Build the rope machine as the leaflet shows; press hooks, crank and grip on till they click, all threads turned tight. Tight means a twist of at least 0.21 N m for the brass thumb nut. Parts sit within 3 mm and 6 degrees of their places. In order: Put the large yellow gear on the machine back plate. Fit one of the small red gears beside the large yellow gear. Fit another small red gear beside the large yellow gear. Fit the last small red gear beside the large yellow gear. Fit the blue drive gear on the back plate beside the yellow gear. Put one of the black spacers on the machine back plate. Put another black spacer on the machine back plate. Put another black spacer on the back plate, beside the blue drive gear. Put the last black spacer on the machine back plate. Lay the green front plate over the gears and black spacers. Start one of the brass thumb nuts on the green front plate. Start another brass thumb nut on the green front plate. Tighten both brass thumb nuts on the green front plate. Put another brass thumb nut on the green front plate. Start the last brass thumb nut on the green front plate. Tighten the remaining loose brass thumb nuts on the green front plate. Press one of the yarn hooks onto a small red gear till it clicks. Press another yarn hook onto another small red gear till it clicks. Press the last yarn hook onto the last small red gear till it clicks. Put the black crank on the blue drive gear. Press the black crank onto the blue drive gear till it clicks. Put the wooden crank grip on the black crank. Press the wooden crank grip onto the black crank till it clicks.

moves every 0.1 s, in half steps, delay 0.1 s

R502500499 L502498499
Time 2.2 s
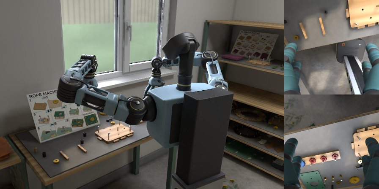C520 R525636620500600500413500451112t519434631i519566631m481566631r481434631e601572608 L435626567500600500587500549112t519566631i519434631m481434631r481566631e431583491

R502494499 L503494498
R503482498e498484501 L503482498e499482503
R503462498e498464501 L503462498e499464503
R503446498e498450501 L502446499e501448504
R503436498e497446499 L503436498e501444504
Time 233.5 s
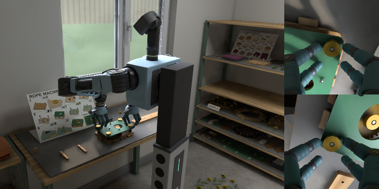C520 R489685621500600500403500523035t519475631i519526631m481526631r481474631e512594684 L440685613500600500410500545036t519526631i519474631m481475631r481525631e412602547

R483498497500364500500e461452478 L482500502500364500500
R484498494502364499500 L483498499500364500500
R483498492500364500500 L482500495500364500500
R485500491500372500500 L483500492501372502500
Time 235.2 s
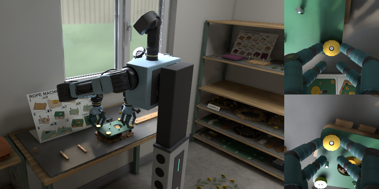C520 R485685619500600500442500419026t519479631i519521631m481518631r481482631e502583677 L435685613500600500425500434025t519520631i519479631m481483631r481517630e413606543

R509500506500556500500t500518493i500472488m500476489r500525488 L511500505500558500500t500475487i500539477m500535478r500465479
R513500508500592500500t500526487i500461477m500466479r500534478 L516498506500592500500i500537478m500527482r500473483
R518498510500620500500t500526487i500461476 L520498506500620500500t499475488i500539477m500523485r500477486
R523498506500638500500t500526487i500460476r500525483 L523498502498636501500e498480518
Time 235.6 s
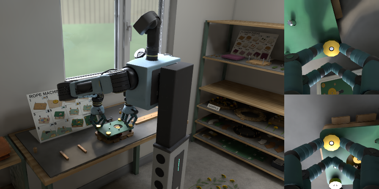C520 R486685621500600500410500456021t518482630i519519631m481505626r481495626e506587681 L437685614500600500403500478021t519518630i519481631m481495625r481505625e413605545

R524498503500644500500 L525498498498644501500e498478518
R525498498500644500500 L524498493500646500500e497478514
R524498493500644500500 L523498487500646500500e497476509
R521498488500644500500 L518498483500644500500
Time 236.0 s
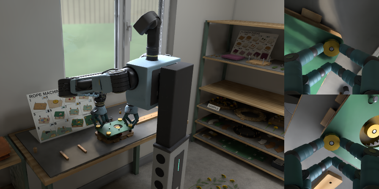C520 R490685621500600500409500541021t518482630i519519631m481505626r481496626e514596685 L441685613500600500421500561021t518518630i519481631m481495626r481505626e412601548

R519500485500646500500 L516498480500644500500
R516500480500646500500 L512498478500644500500
R510498479500646500500 L506498477500646500500
R506498477500646500500 L502498477500646500500e494474494
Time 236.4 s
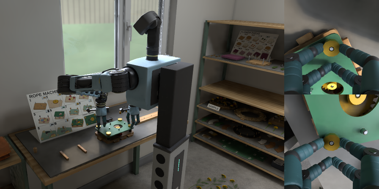C520 R493685618501600500474500597021t518482630i519519631m481505626r481496626e519606685 L443685609500600500497500600021t518518630i519481631m481495626r481505626e411598547

R502498477500644500500 L497498478501646502500e495472496
R497500478500642500500 L491498479501644502500e495468496
R494500480501632502500 L488498482500640500500
R493498486501606502500 L488496486498614501500
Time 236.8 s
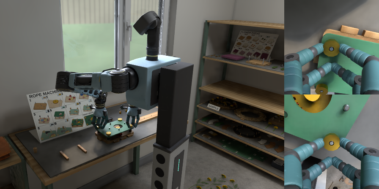C520 R492685614501600500557499582021t518482630i519519631m481505626r481496626e523616682 L441685606500600500575500566021t518518630i519481631m481495626r481505626e410592547

R493498490501578502500 L492498491500584500500
R496498493500560500500 L492498496500562500500
R496498493498554501500 L493498497500552500500
R496498493498552501500 L493496497500550500500
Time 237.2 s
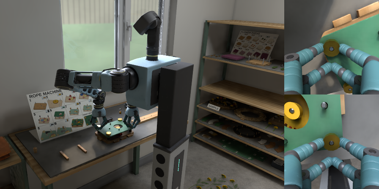C520 R491685613501600500586499551021t518482630i519519631m481505626r481496626e524621680 L440685605500600500597500525021t518518630i519481631m481495626r481505626e410591546

R495498496501550502500 L493496497500550500500
R495498496501550502500 L493498497500550500500
R495498496501550502500 L493498500501550502500
R495498496500550500500 L493498500501550502500
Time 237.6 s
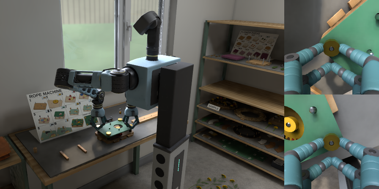C520 R489685612500600500598500522021t518482630i519518631m481505626r481496626e526624679 L438685605500600500600500495021t518518630i519481631m481495626r481505626e410590546

R493498497500550500500 L493496500500552500500
R494498499500552500500 L493496500500552500500t501475489i499539477
R494498499501552502500 L494498502500550500500i499539477
R494498499501552502500 L494498502500550500500i499539476
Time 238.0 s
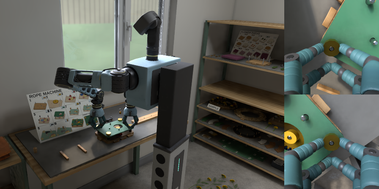C520 R488685612501600499600499490021t518481630i519518631m481505626r481496626e527627677 L437685605500600500593500464021t519519630i519481631m481495626r481505626e410589546

R496498501500550500500e506510494 L495498503500550500500i499538476e502488506
R496498501500550500500 L495498503500552500500i499538476
R494498502500550500500 L495496503500552500500i499538476
R494498502501552502500 L496496505500550500500
